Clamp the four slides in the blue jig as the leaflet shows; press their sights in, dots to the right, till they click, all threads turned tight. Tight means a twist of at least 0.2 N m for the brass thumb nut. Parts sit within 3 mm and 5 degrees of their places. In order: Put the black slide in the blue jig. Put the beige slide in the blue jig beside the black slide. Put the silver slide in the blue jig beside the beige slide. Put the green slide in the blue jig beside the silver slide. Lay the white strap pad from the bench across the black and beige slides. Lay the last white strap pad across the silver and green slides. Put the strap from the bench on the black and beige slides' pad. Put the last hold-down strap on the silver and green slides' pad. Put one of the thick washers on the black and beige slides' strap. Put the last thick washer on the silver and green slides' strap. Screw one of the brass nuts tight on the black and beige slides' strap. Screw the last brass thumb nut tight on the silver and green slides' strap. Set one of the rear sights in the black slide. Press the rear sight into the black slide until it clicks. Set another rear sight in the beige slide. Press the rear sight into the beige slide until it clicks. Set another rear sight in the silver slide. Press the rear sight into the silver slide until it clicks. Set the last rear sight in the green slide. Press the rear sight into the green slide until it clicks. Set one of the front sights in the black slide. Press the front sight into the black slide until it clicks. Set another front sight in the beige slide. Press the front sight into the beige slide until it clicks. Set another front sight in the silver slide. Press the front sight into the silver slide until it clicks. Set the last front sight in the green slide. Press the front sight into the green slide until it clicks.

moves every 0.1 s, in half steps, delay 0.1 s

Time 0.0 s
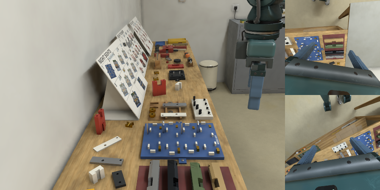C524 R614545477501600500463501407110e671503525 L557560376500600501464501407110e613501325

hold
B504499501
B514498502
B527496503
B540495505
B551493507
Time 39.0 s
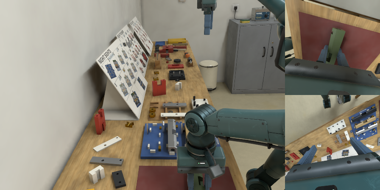C524 R562545499501600500468501405110e616502550 L529623372500600500400500509029e579546321

L489412528
L476420559498500500500
Re502500500 L464442585e426478551
L453468607e409478572
L449486616500500500500e408480589
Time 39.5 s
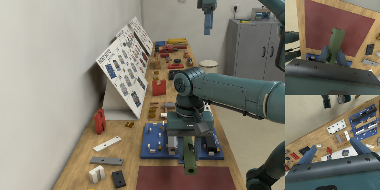C524 R562545499501600500468501405110e616502550 L521606390500600499400500508029e566542330

L452498620498500500500
L449498618
L448496621
L449500616500500500500
L456508601
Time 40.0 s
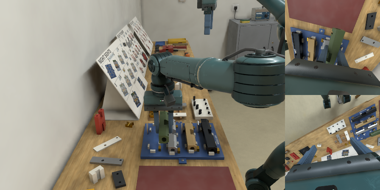C524 R562545499501600500468501405110e616503549 L507606422501600497400501508029e546540360

L467522579500500502500
L481542544
L493558515
L498560498
L500548498
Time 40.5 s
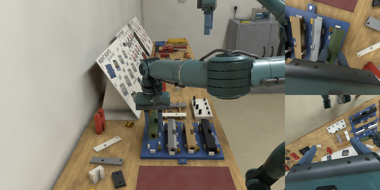C524 R562545499501600500468501405110e616503549 L503619433500600497400501508029e542546372

L500526498
hold
hold
hold
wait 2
L500506502500500500500
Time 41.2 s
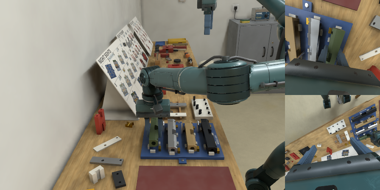C524 R562545499501600500468501405110e616503549 L503621433500600497400500508029e542548372

L500514502498500500500
L501512504
L501504504
L501502504504500499500
L501506504
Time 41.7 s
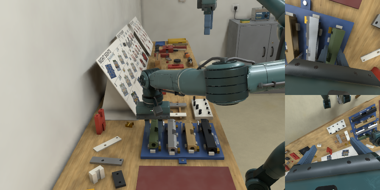C524 R562545499501600500468501405110e616503549 L503623433500600497400501508029e541549373

L499506504504500499500
L498506502
L496506503
L497506505502500502500
hold
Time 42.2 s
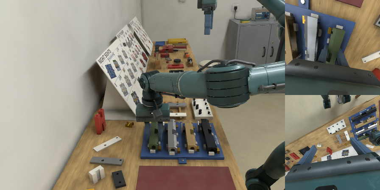C524 R562545499501600500468501405110e616503549 L503625433501600499400501508029e541550373

L497502505
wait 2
L498492502498500500500
L500482500
L500476498496500503500
L502474498
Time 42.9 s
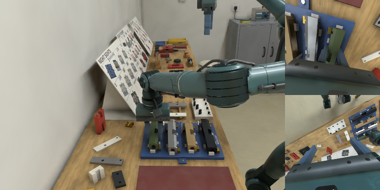C524 R562545499501600500468501405110e616503549 L503623433500600498400501508029e541549373

L502484498498500500500
hold
hold
hold
L500506500
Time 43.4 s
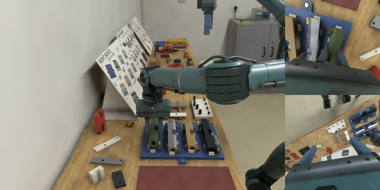C524 R562545499501600500468501405110e616503549 L503621433500600496400500508029e541548373

L500514500
L500512502502498500500
L501504506
L501502506502500500500
L500506502504500499500
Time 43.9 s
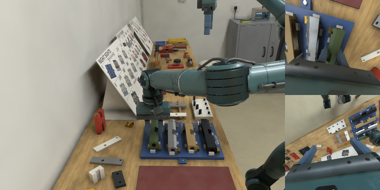C524 R562545499501600500468501405110e616503549 L503623433500600497400500508029e541549373

L498508502
L496506503504500499500
L496504503
L498504502
hold
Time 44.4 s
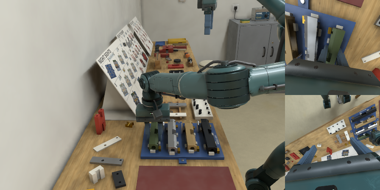C524 R562545499501600500468501405110e616503549 L503625433501600499400501508029e542550372

hold
hold
L498492502498498502500
L500482500496498503500
L500474498496500501500
L502476498498500500500
